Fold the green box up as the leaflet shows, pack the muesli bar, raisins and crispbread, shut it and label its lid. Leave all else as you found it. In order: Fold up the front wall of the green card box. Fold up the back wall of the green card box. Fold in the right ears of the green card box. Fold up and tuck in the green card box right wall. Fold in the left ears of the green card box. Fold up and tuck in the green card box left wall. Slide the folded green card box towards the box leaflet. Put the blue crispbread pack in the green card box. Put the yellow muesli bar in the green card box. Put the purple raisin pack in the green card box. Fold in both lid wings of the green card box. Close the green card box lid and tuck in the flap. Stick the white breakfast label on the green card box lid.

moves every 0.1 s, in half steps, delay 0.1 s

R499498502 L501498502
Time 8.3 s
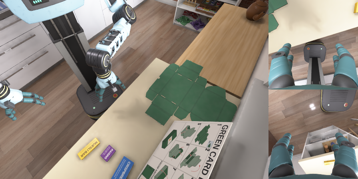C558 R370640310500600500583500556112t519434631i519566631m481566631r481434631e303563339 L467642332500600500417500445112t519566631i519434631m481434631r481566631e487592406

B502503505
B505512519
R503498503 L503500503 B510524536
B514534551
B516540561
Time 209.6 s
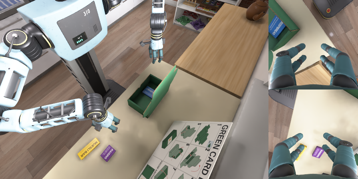C558 R462657290500600500595500469052t518466631i519534631m481534631r481466631e386594280 L528649393503599486479514597039t519528631i519472631m481473631r481528631e527576475

R431522442500542500500
R429524442500542500500
R429524442498544501500
R431524442498544501500
R438520447500538500500
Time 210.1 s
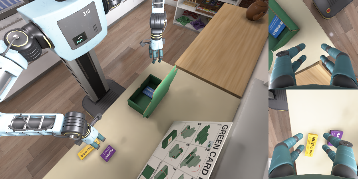C558 R448662278500600500581500442052t518466631i519534631m481534631r481466631e374591282 L528649393503599486479514597039t519528631i519472631m481473631r481528631e527576475

R447516455500532500500
R466510473500520500500
hold
R496500498
hold
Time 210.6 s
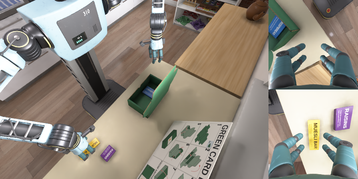C558 R439665270500600500569500428052t518466631i519534631m481534631r481466631e367588284 L528649393503599486479514597039t519528631i519472631m481473631r481528631e527576475

hold
hold
hold
R501498504
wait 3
R500512497
R501522492500498500500
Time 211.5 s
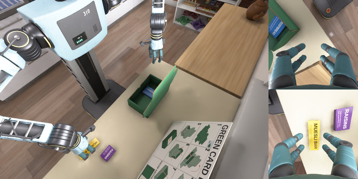C558 R439665271500600500569500428052t518466631i519534631m481534631r481466631e367588284 L528649393503599486479514597039t519528631i519472631m481473631r481528631e527576475

R499528493
R500528497
R498526501
R500524503
R498516501
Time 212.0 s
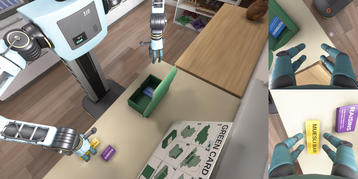C558 R440672270500600500570500429052t518466631i519534631m481534631r481466631e369591284 L528649393503599486479514597039t519528631i519472631m481473631r481528631e527576475

hold
hold
Rt500506500i500494500m500494500r500506500
Rt500504500i500497500m500498500r500503500
Ri500494499m500494499r500506499
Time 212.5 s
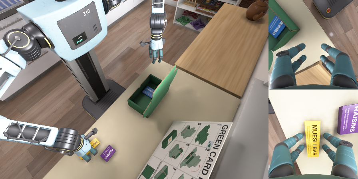C558 R440673270500600500570500429048t518468631i519532631m481532631r481468631e369591284 L528649393503599486479514597039t519528631i519472631m481473631r481528631e527576475

Rt500504500i500495500m500496500r500505500
Rt500505500i500495500m500495500r500505500
Ri500495500m500496500r500505500
Rt500505500i500495500m500495500r500505500
Rt500502500i500499500m500498500r500501500
